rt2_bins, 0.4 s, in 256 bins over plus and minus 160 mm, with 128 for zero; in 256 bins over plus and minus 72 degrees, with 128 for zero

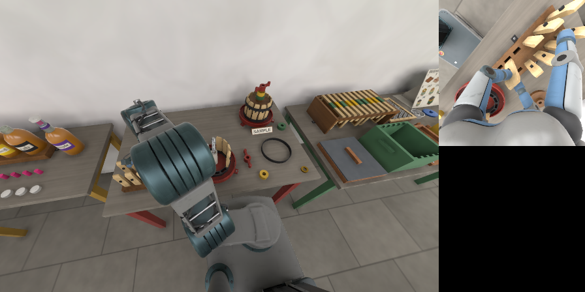R 376 345 204, 1 13 -99, 100 -2 1, 6, tips 0 -12 157, 110 0 149, 0 13 157, -109 0 150. Base. Head -12 54. Camera 12 148 761, 58 -12 -81, -21 -98 0

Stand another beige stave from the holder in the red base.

0 122 46 135 128 128 144 255 128 128 128 124 128 130 128 128 128 134 128 131 128 128 128 128 128
